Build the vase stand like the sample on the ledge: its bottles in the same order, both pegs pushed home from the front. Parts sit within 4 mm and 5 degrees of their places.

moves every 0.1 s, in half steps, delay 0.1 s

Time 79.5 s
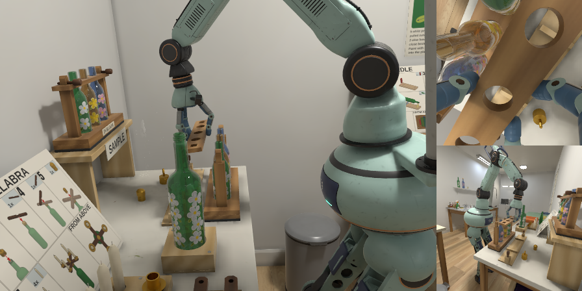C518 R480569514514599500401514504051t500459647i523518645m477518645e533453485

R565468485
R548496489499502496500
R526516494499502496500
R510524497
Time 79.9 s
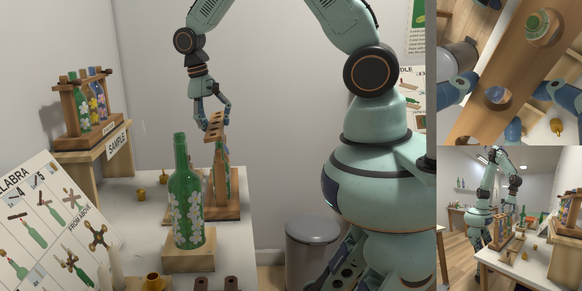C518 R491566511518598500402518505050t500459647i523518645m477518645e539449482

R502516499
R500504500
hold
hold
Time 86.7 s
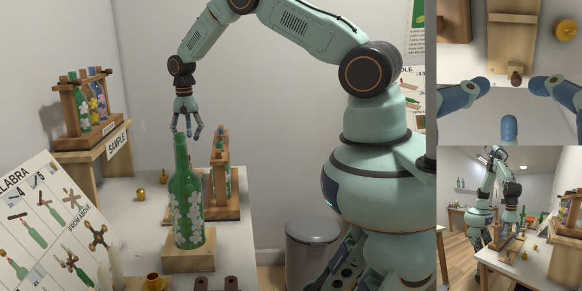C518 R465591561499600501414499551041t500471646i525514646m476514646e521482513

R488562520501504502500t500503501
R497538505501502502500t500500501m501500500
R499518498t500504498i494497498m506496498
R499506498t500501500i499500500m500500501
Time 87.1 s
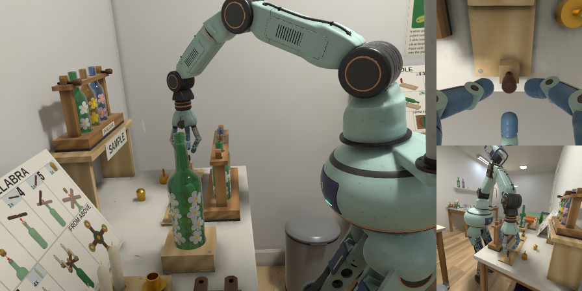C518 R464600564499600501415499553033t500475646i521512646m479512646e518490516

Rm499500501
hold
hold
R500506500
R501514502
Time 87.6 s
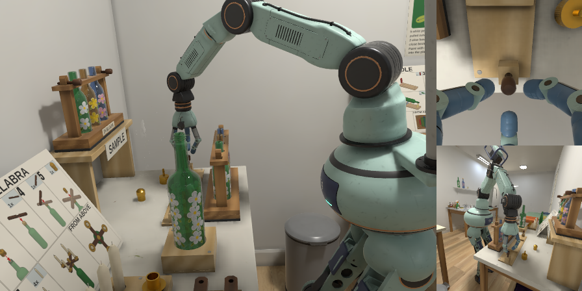C518 R464601564499600502415498553033t500475647i521512646m479512647e518490516

R501524502498500501500
R501528502
R500522500
R500516500
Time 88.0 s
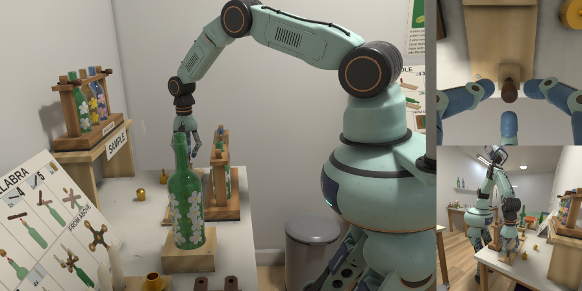C518 R464606564499600501415498553033t500475647i521513646m479512647e518493517

hold
hold
Rt500506500i496497500m505497500
Rt500504499i498498499m503499499
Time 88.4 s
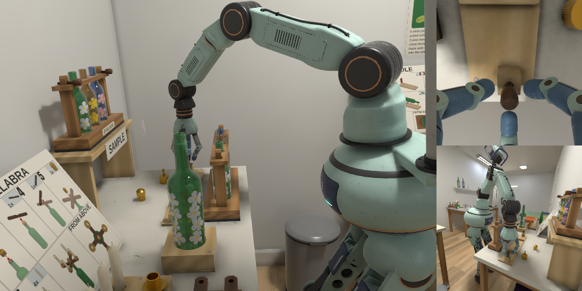C518 R464607564498600501415498553033t500475647i521513646m479512647e517494517

Rt500510496i489493495m512493494
Rt500505500i497498500m504498500
Rt500502501i494497501
Rt500497501i503502502m497502502
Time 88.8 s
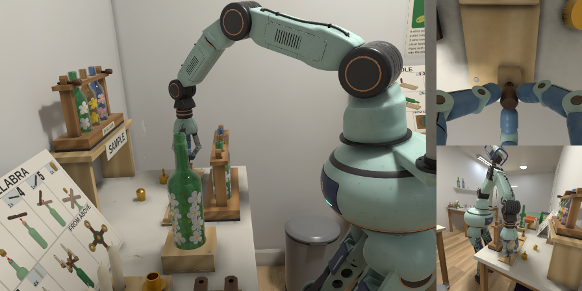C518 R464607564498600501415498553017t500483645i515508645m486508645e517494517

Rt500509496i489494494m511493494
Rt500519491i479488486m523487486
Rt500500502i501501502m499500502
Rt500504498i494496497m507496497
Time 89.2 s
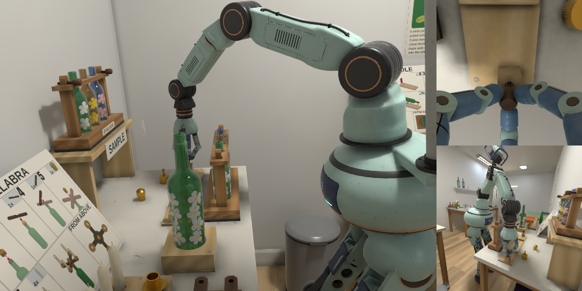C518 R464607564498600501415498553012t500485645i512507644m488507645e517494517

Rt500513493i483490490m517490489
Rt500520487i476486481m525485480
Ri477486483m524486482
Rt500518489
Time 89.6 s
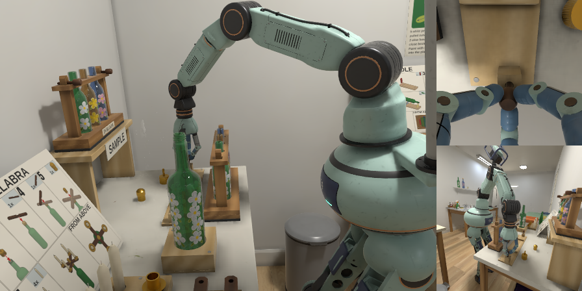C518 R464607564498600501415498553011t500486645i511507644m488507645e517494517

Ri478487484
hold
hold
R500488500
R500472500
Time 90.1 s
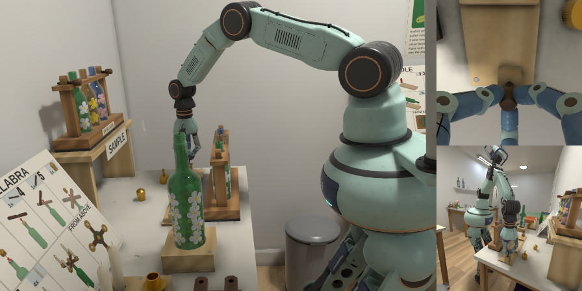C518 R464606564498600501415498553011t500486645i511506644m488507645e518493517

R501448502
R503426503
R508410506499500498500
R515402511
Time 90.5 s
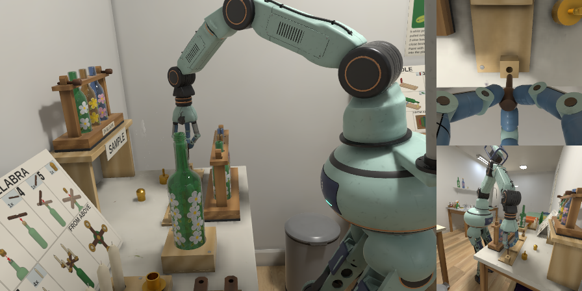C518 R465591565499600501415498553011t500486645i511506644m488507645e521484515

R521398516
R527402517
R528400518
R528404518
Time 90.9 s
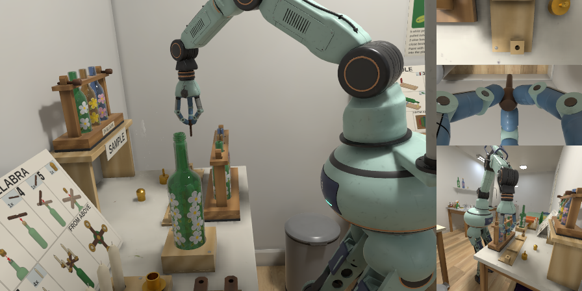C518 R470569568499600501415498553011t500486645i511506644m488507645e528472513

R525410518
R523422515
R519446513
R513474510
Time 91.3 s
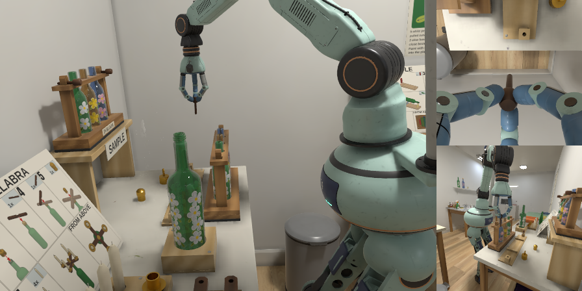C518 R476552571499600501415498553011t500486645i511506644m488507645e534466511

R508500506
R503514503
R500512500m523485482
hold
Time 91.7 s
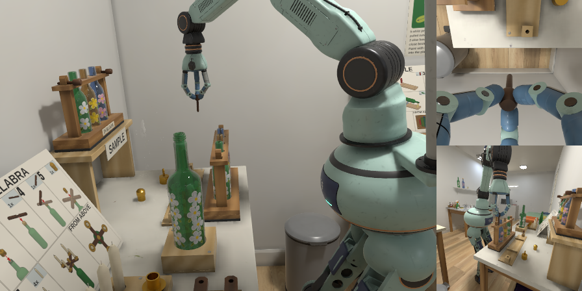C518 R477553572499600501415499553011t500486645i511506644m488507645e534466512

R502502499
hold
B499500500
B496504500
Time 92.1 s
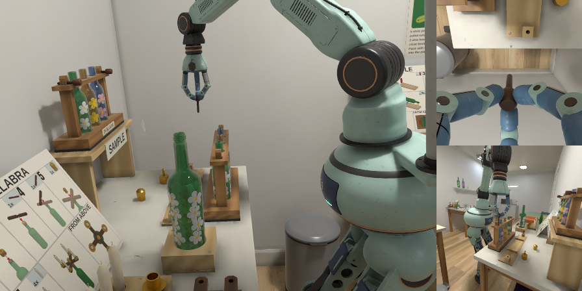C518 R477554572499600501415499553011t500485645i511506644m488507645e534466512

B490510500
B482516500
B476522500
B471528500
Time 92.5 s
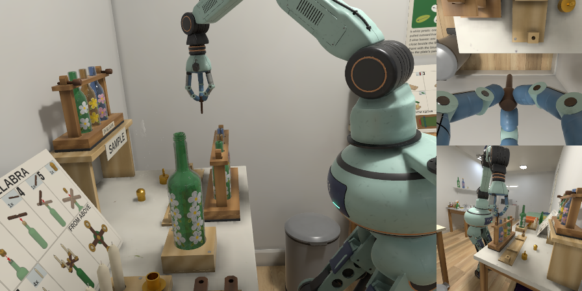C518 R483554566499600500415499553011t500485645i511506644m488507645e541466505

B467531500
R500498497 B464533500
B463534500
B464533500
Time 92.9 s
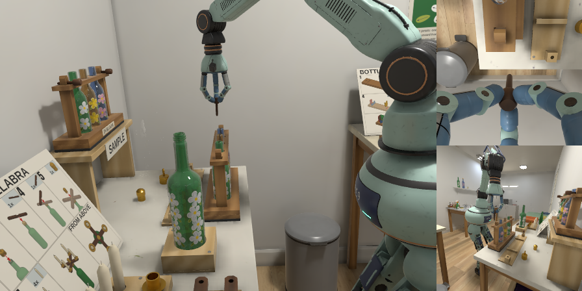C518 R498554551499600500415499553011t500485645i511506644m488507645e556466490

B467530501
B471527501
B477522500
B482517500
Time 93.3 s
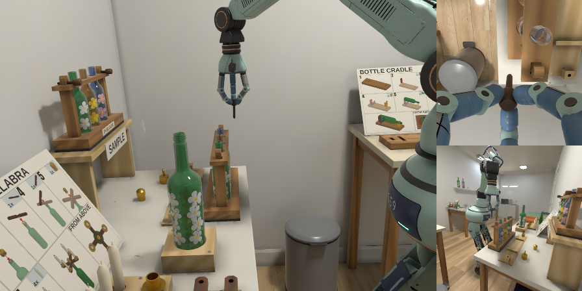C518 R511553538499600501415499553011t500485645i511506644m488507645e568466478

B489511500
hold
hold
hold
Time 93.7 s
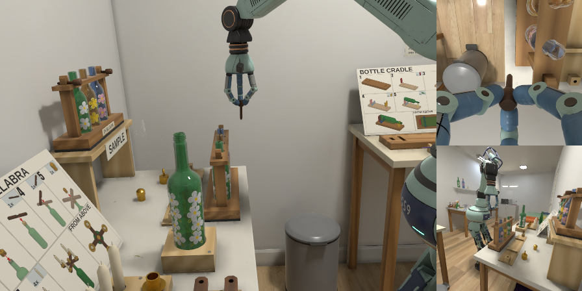C518 R514553535499600501415499553011t500485645i511506644m488507645e571466475

hold
hold
hold
hold
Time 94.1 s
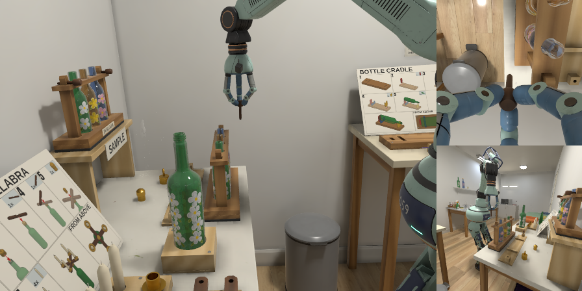C518 R514553535499600501415499553011t500485645i511506644m488507645e571466475

R498502501
R501508504504502502500
R501514510510504502500
R503518513522504505500
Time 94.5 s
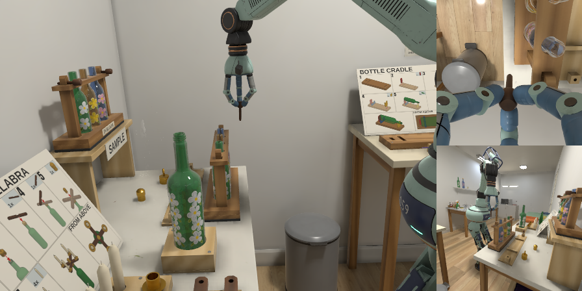C518 R514555536498600504416496554011t500485645i511506644m488507645e571465474

R505522512532504507500
R506520508536504512500
R507518505535502517500
R511518504534500522500i479488485m523485482
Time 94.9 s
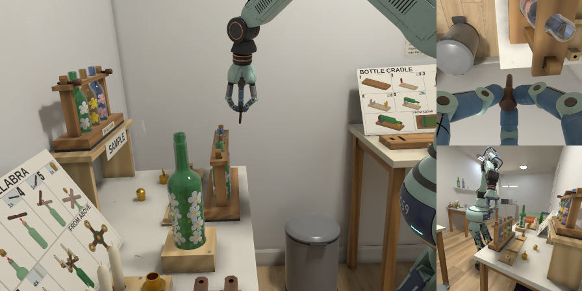C518 R514560539490595529419475552011t500485645i511506644m488507645e574458467

R514518504530498524500
R514518504524496529500
R513518503518496532500
R515518503515496534500
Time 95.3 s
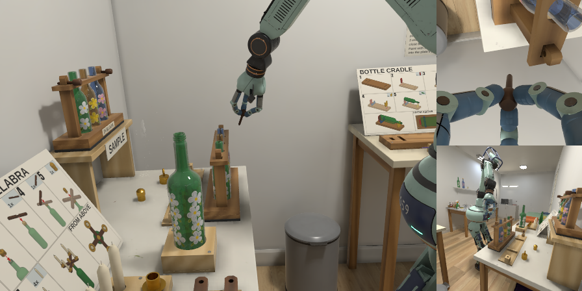C518 R517564541470584546426450544011t500485645i511507644m488507645e579454464

R514518501509494536500
R513516503504494536500
R511518501500494534500
R511516501495496535500
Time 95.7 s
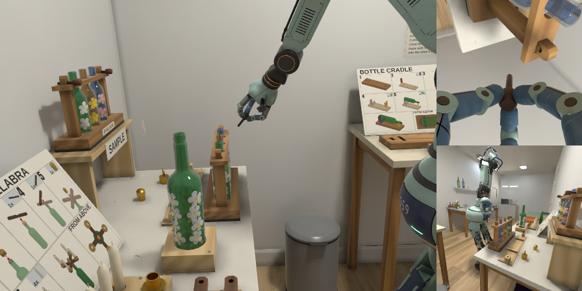C518 R519567541447571547440430539011t500485645i511507644m488507645e581454468

R511514504493496535500
R513514503490494535500
R511514501488494533500
R510514502488494533500
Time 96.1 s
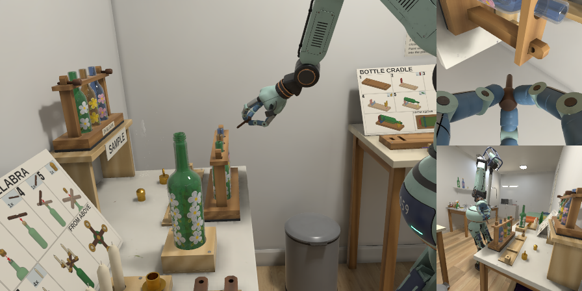C518 R521570541429558540458420542011t500485645i511507644m488507645e583459477

R508512504487494531500
R507512502486494533500
R507514502486494533500
R508514504484492531500
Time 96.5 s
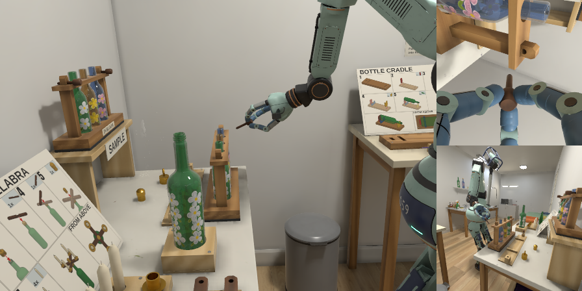C518 R522573541415543531476416549011t500485645i511507644m488507645e585467488

R507512505484492531500
R505512503486492530500
R504514502486490530500
R500516503486488530500
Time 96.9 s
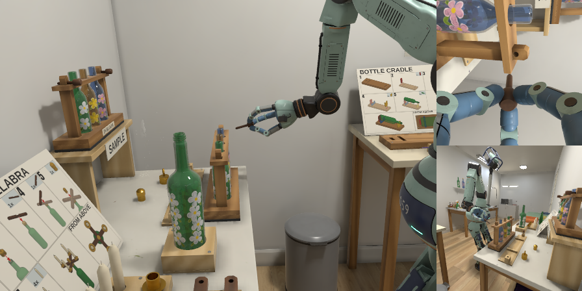C518 R523575541406525521491419558011t500485645i511507644m488507645e586478498

R498516504486486530500
R491514505490484529500
R483512504493484526500
R478510502497488518500
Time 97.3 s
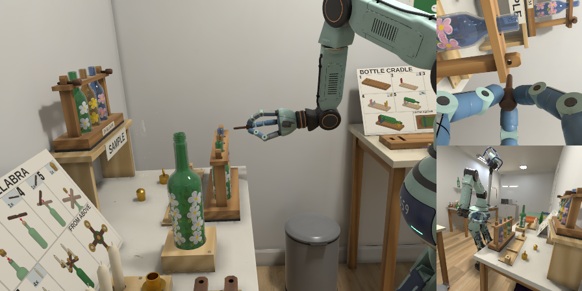C518 R521577542400506508501423564011t500485645i511507644m488507645e587493507

R479504499499494508500
R486500499
hold
hold
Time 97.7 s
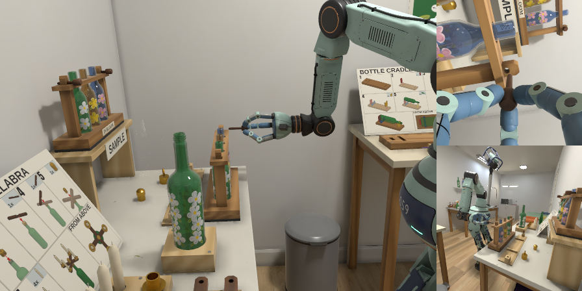C518 R518578542400502505502424564011t500485645i511507644m488507645e585496507

hold
R498502501500498500500
R496504501502496499500
R493504501
R490504501
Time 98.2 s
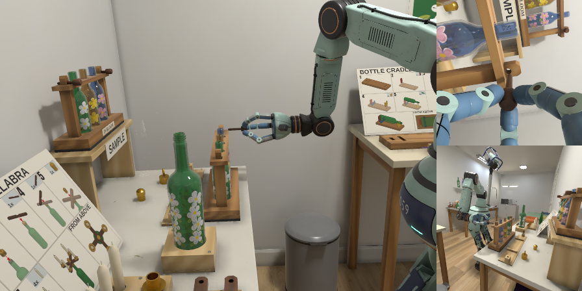C518 R517578542400503503500423564011t500485645i511507644m488507645e585497508

R490502501499500498500
R490502501
R490500501
R490500501
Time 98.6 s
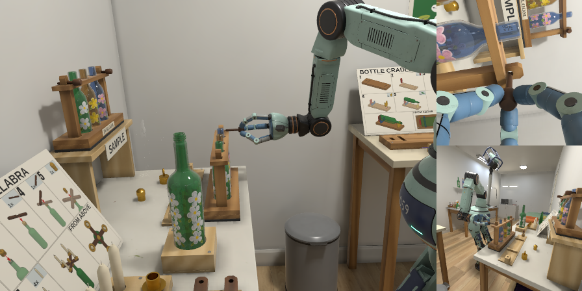C518 R515579542400503503500424564011t500485645i511507644m488507645e583497507

R490500501
R490500501
R490500501
R489500499
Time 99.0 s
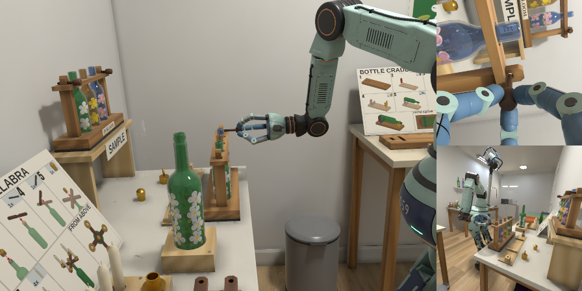C518 R513579542400503503500424564011t500485645i511507644m488507645e582498507

R487500500
R488500502
R490500501t500519489i480487486m523484482
R490500501
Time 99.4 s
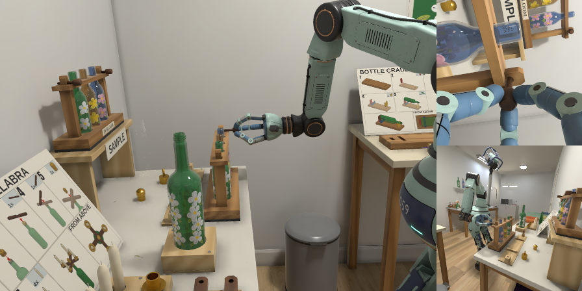C518 R510579542400503503500424564011t500485645i511506644m488507645e581498506

R490500501
R490500501
R490500501
R492500499
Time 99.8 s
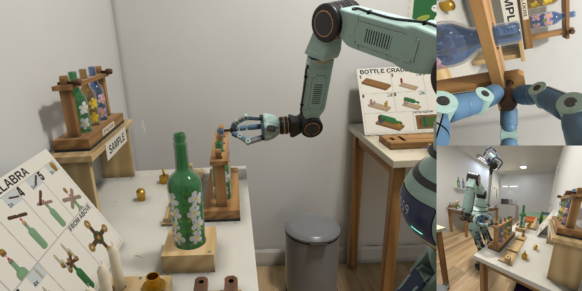C518 R508579542400503503500424564011t500485645i511506644m488507645e580499505

R494500499
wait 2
R500500500
hold
Rt500510495i489493494m512492492
Rt500499500i499500500m501500500
Rt500498500i502501500m498501500
Rt500496500i503502500m497502500
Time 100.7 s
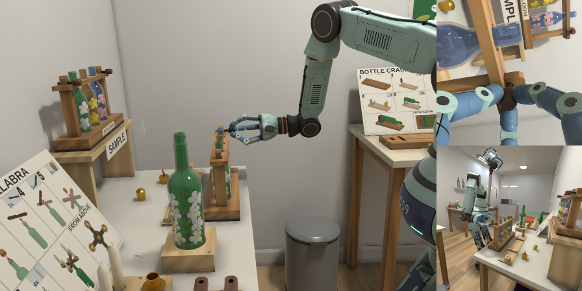C518 R507579542400503503500424564014t500484645i512507645m487507645e579499505

Rt500497500i503502500m497502500
hold
Rt500498501i504502501m496502501
Rt500497501i504502501m496502501
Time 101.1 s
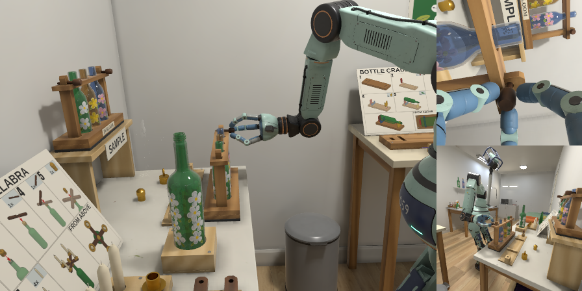C518 R507579542400503503500424564021t500480645i515509645m484509645e579499505

Rt500497501i504502501m496502501
Rt500497501i503502501
hold
hold
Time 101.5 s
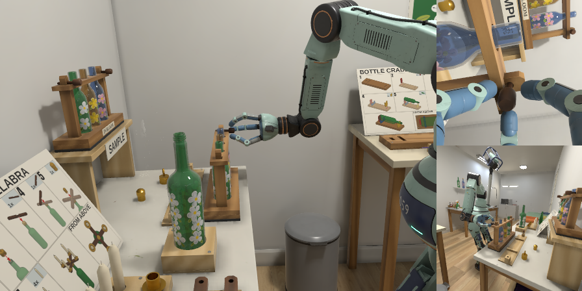C518 R507579542400503503500424564029t500477647i519511646m480511646e579499505

R513500500i501501501
R526498499
R544494497499502498500
R560488494496506495500
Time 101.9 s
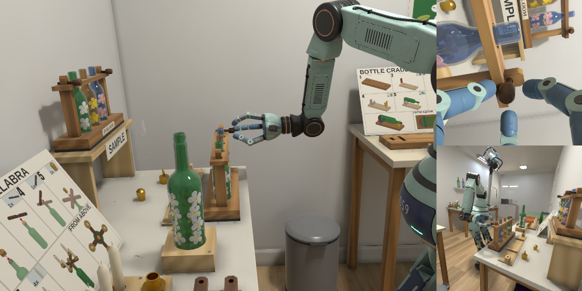C518 R513578542400504504500424565031t500477647i520512647m480511646e582497506

R549466490495510491500
R527444483497512487500
R498436473502510483500
R476438465505508478500
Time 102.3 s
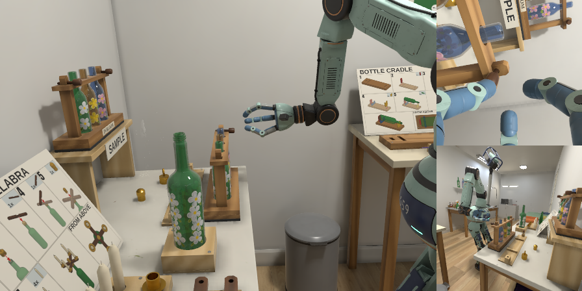C518 R519568538402513512498425566031t500477647i520512647m480511646e586480499

R460452455504508471500
R451466447503510466500
R446478441505510465500
R446486438503508466500t500499500i501500500m499501501
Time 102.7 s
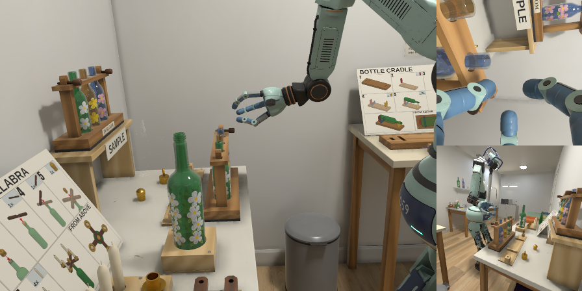C518 R509561528409535520485425564031t500477647i520512647m480511646e582461480

R443490435502508465500
R439492433502510465500
R435496429502510465500
R431500427499510464500
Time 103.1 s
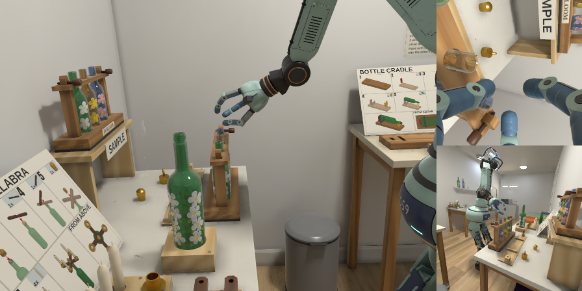C518 R497560513422557527471429565033t500476647i521512647m479512647e578453461

R430502425496510464500
R433504426493512467500
R433506426490514469500
R435510429487514469500
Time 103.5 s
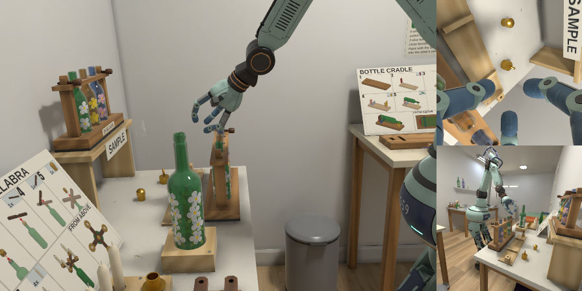C518 R482561497441575530461442571033t500476647i521512647m479512647e572452449

R438514432486512470500
R441518435485512473500
R444520440483512473500
R448524444481514474500
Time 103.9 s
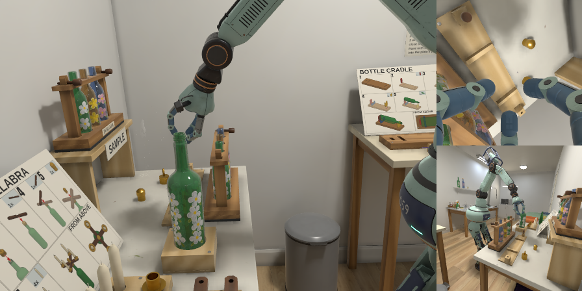C518 R469564482462589525458459581033t500476647i521512647m479512647e561460445

R460536455481512477500
R470546467481512477500
R481556480480512475500
R485566489480514475500
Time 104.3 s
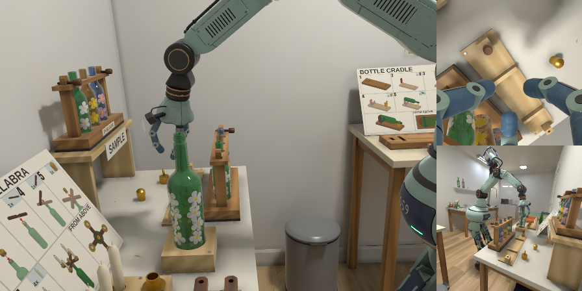C518 R462574474481597514461480590033t500476647i521512647m479512647e549475445

R491576495481514477500
R493586498482512478500
R496586498487506485500
R499576498492504491500
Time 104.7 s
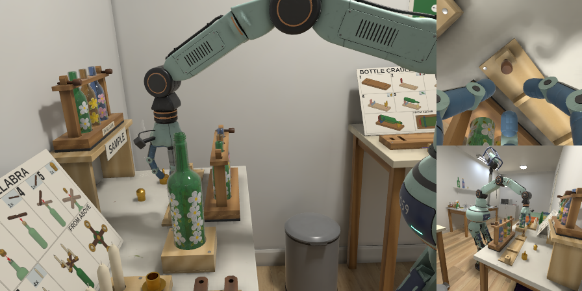C518 R461592473498600502467498594033t500476647i521512647m479512647e539496450

R499552498496502495500
R500532500
R500514500
hold
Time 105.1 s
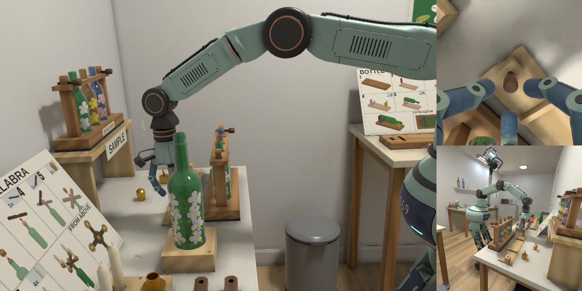C518 R461600473500600500467500595033t500476647i521512647m479512647e537503451

hold
R498506501
R498514501502502499500
R498524501
R497528500501502502500
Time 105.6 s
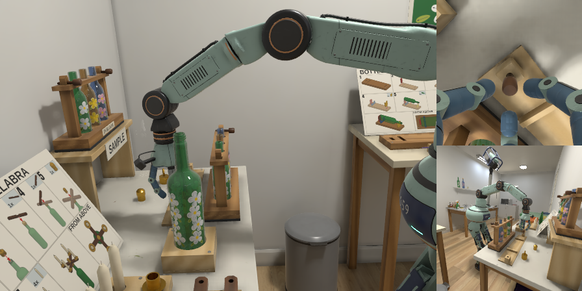C518 R461602473500600501468499595033t500476647i521512647m479512647e536505451

R498526501
R500516500
hold
hold
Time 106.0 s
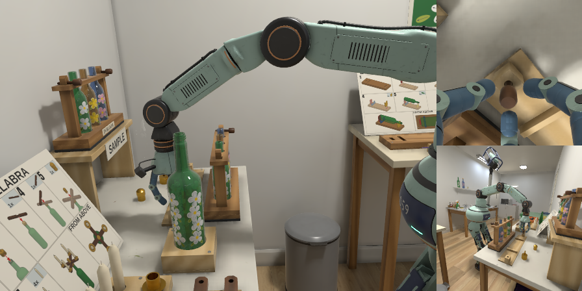C518 R460607473500600501469499595033t500476647i521512647m479512647e536508451

R500500500t500507500i494497500m505497500
Rt500511500i490495500
Rt500506500i495497500m506497500
Rt500505499i494497499m506497499
